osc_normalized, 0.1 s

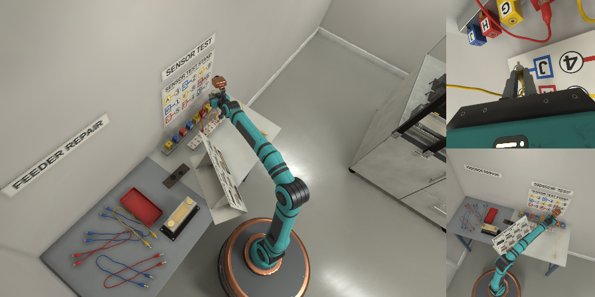R 892 -354 182, 83 -33 -44, 37 93 0, 13. Camera 302 538 1339, 22 -48 -85, -77 -62 15

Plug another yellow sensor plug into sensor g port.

[0.008, -0.001, -0.049, 0.003, 0.021, 0.008, 1.00]
